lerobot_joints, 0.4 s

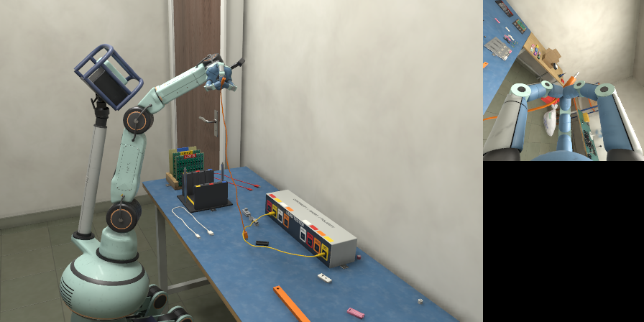R joints 39 -7 57 -76 92 122, 182 -358 1407, -54 -84 -8, -75 43 49, 0, tips 0 -8 133, 6 3 131, -6 6 134. Torso joints 22. Base. Camera -724 -1490 1669, 62 71 -34, 76 -65 2
{"j1.pos": 38.8, "j2.pos": -6.7, "j3.pos": 56.9, "j4.pos": -75.7, "j5.pos": 91.6, "j6.pos": 122.1, "grip.pos": 0, "thumb_x.pos": 0.0, "thumb_y.pos": -8.0, "thumb_z.pos": 133.1, "index_x.pos": 6.2, "index_y.pos": 2.9, "index_z.pos": 131.2, "middle_x.pos": -5.9, "middle_y.pos": 6.5, "middle_z.pos": 134.1, "t1.pos": 22.3, "forward.pos": 0.0, "left.pos": 0.0, "turn_left.pos": 0.0}

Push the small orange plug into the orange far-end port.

{"j1.pos": 39.5, "j2.pos": -4.8, "j3.pos": 62.9, "j4.pos": -72.0, "j5.pos": 99.1, "j6.pos": 131.0, "grip.pos": 8, "thumb_x.pos": 0.0, "thumb_y.pos": 8.2, "thumb_z.pos": 119.5, "index_x.pos": -12.3, "index_y.pos": -7.2, "index_z.pos": 113.6, "middle_x.pos": 14.5, "middle_y.pos": -8.7, "middle_z.pos": 111.5, "t1.pos": 22.3, "forward.pos": 0.1, "left.pos": 0.0, "turn_left.pos": 0.0}
